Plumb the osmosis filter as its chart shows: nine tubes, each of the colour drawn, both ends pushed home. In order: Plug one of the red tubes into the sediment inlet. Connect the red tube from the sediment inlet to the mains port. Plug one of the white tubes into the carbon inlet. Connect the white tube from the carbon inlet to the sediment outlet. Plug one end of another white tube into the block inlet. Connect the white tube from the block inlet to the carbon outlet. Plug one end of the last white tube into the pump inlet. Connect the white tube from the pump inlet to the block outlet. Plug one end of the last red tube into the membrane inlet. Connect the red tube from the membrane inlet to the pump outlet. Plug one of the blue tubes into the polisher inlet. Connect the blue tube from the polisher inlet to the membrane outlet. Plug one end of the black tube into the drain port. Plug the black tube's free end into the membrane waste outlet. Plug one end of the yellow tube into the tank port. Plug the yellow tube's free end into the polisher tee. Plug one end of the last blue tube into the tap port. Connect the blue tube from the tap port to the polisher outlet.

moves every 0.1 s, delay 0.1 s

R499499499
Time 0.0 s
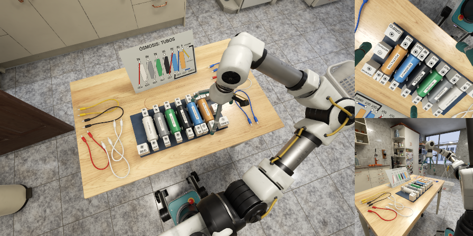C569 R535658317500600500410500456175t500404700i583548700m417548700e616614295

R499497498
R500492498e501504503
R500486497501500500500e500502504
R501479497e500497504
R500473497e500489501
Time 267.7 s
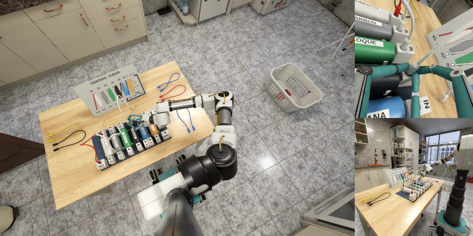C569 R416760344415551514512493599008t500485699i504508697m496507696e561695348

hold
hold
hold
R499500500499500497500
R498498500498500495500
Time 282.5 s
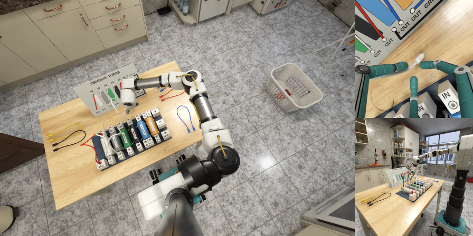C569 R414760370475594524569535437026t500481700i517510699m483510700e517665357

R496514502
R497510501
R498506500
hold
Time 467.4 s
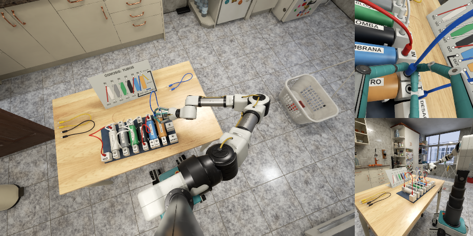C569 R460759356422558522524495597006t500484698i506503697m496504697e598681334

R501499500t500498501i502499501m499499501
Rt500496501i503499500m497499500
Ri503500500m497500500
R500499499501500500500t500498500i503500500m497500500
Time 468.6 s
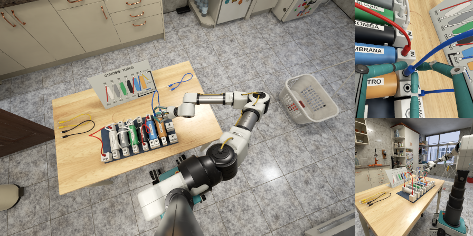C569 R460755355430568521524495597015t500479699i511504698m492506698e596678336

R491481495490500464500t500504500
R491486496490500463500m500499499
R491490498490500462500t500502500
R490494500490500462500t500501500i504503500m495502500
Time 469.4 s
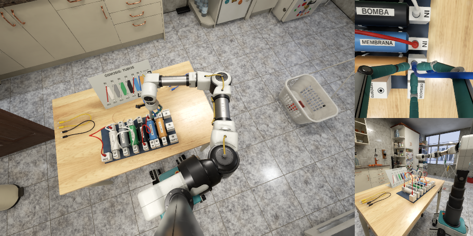C569 R460751353498600501521500598013t500485700i511506700m490506699e551669358

Rt500506500i495497500m504497500
Rt500505500m504497500
Rt500505500i495497500m505497500
Rt500505500i494497499m506497499
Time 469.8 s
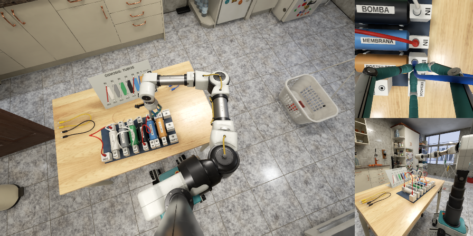C569 R460750353500600500521500598005t500492700i508504700m492504700e548669358

R500500498t500505500i493497499m507497499
R500504498t500506500i492497499m508497499
R500510498t500507499i496499498m504499498
R500516499t500511495i485492493m515492493
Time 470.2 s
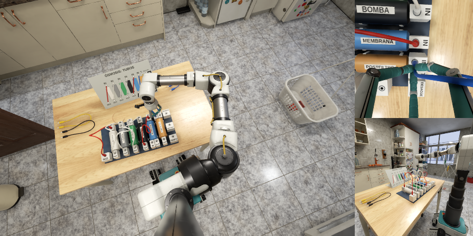C569 R460751354499600501521499598002t500495701i508504702m493504701e548669358

R501522499500500499500t500531484i460477476m540477476
R502525500t500547471i441465455m558465456
R502527499t500552466i436463446m564462447
R503524500t500549469i439465451m561464452
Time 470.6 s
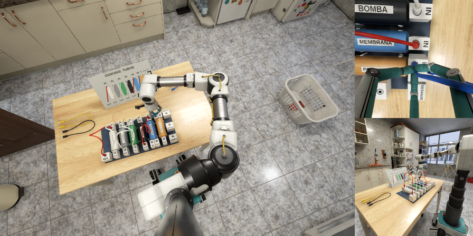C569 R459754355499600501521499598000t500497699i506504700m493505699e547670359

Rt500544475i444467459m556466460
Rt500540480i449470467m551470468
R503521499t500535484i454473473m546473474
R502512499t500531487i460477478m541476479
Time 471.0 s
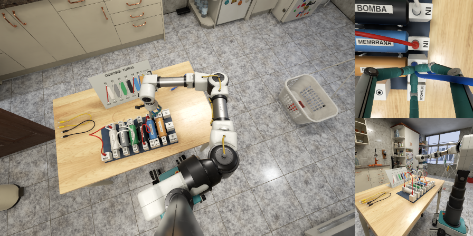C569 R459754356499600502521498598000t500497697i506504698m493505698e547671360

R502504499t500526490i466480483m535479484
R501502499t500521492i472483487m529483488
Rt500516495i478487491m522486492
Rt500514496i481489493m519489494
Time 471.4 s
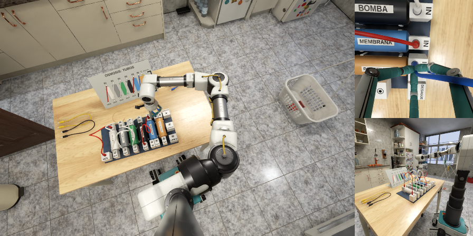C569 R459753354500600501521499598000t500496699i506504700m493504699e547670359

Rt500515495i480489492m520488493
R501505499t500516494i478488490m522487491
Rt500517493i477487489m523486490
Rt500518493i476486489m525486490
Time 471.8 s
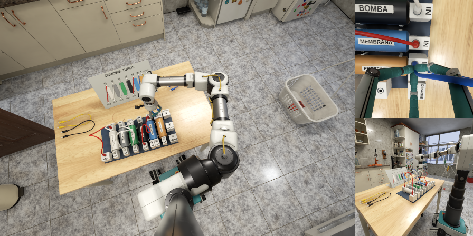C569 R459753354500600501521499598001t500495699i507503700m493504700e547670359

Rt500520492i474486488m526485489
R501505499t500521492i473485487m527484488
R501501499t500522491i472484486m528483487
R501496499t500523490i471483485m530483486
R501495499t500524490i469483484m531482485
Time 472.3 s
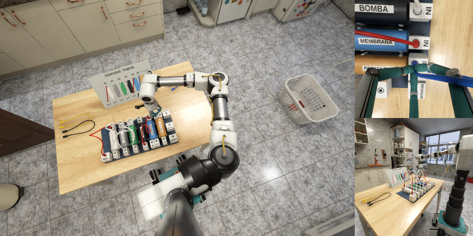C569 R459753354500600501521499598000t500495700i507503700m493504700e547670358

Rt500525489i468482483m532481484
R500501499t500526488i467481482m533481483
R500506499t500527488i466481481m535480482
R500504499t500528487i464480480m536479481
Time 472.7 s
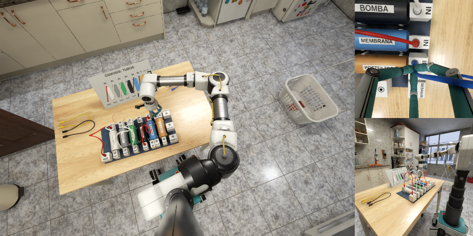C569 R460752353500600501521499598000t500495700i506503701m493504700e548669358

R500501499
R500499499t500521491i472484485m529484486
Rt500505497i489494494m511494495
Rt500493499i503502498m497502499
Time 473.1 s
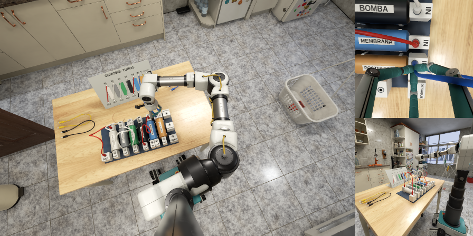C569 R460752354500600501521499598001t500495700i507503701m493504700e548670358

Rt500491500i505504499m495503500
Rt500490501i505505500m494504501
Rt500496501i504505500m495503501
Ri502501500m499501500
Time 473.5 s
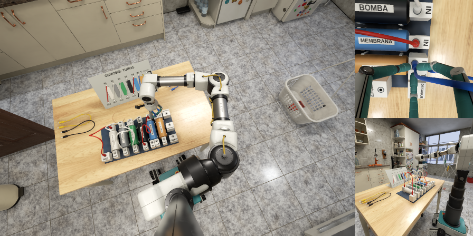C569 R460753354500600501521499598014t500485700i511507699m488506700e548670358

Rt500499500i502501500m498501500
R500492498t500493500i506503500m494504500
R500484499500502500500t500490500i508505500m492505500
R502475499500505500500i507504500
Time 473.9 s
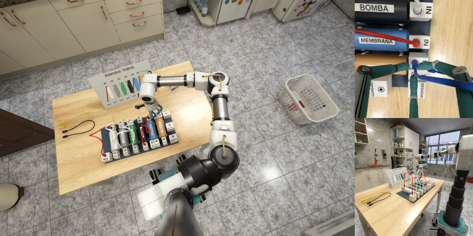C569 R460751353500600501521499598028t500479700i518510699m482510700e548669358

R504470499500509500500
R507466500500513500500
R508464500500517500500
R510463500500519500500e512481501
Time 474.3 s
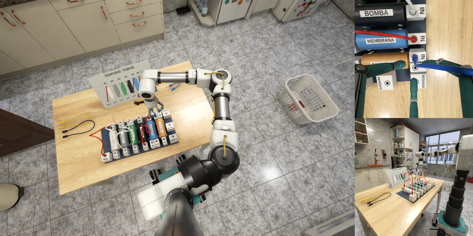C569 R462742354500600500532500595035t500476700i521512699m479512700e550666358

R511463500500520500500
R511466499500519499500
R511469499500516499500
R508476500500512499500
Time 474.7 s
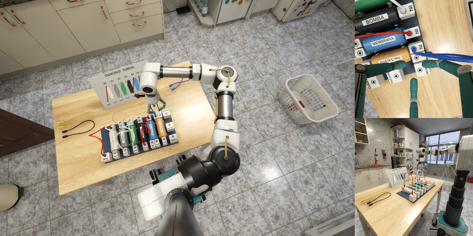C569 R465730354500600501552500585036t500476700i521512699m479512700e553659358

R505483499500508500500
R503490499500505500500
hold
hold
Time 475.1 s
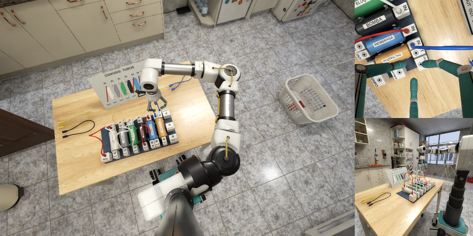C569 R467724354500600500560500580036t500476700i521512699m479512700e555656358

hold
hold
hold
hold
R500499499
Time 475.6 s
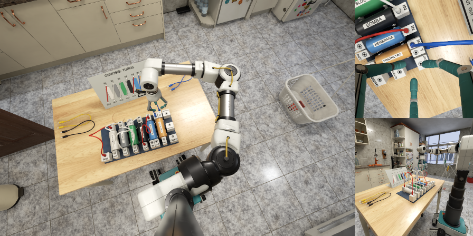C569 R467724354500600500560499580036t500476700i521512699m479512700e555656358

hold
hold
R505499503499511500500t500504500i496498500m503498500
R512499507499523501500t500513496i485491495m516491495
R519500512498537502500t500502500i499499500m502499500
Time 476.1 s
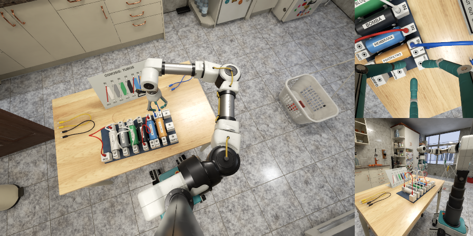C569 R468724354500600500562500578034t500476700i521512699m480512700e556656358

R523501514497546502500t500506498i493496498m508496498
R525503517495553502500t500496502i506503503m494504503
R524505519494556502500t500498501
R521509520492558501500
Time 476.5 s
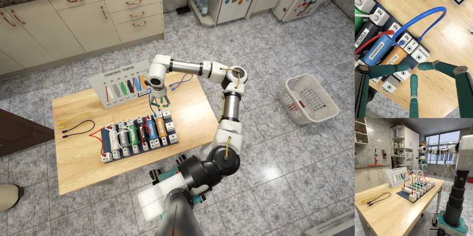C569 R475725359497600497591503541017t500484698i513508698m488507698e565658356

R518511521491558501500m498501500e526508490
R514514522489558501500e521508491
R510517523488558500500e517509492
R505522522486557499500e509513495
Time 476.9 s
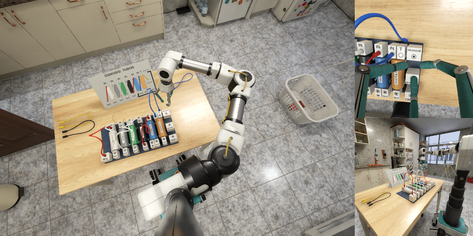C569 R481729366492599490596506474026t500480699i517510700m483510700e573661353

R498526522484556498500e500516498
R490531521482552497500
R484534518481548496500
R478536512483539496500
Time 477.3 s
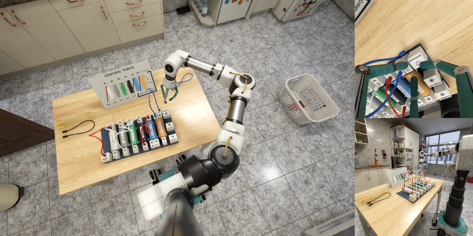C569 R480737373484597480561494421027t500480699i517510700m483510699e574666352

R475535506485531496500
R475531500489521497500
R478526495492513497500
R483519494495507498500
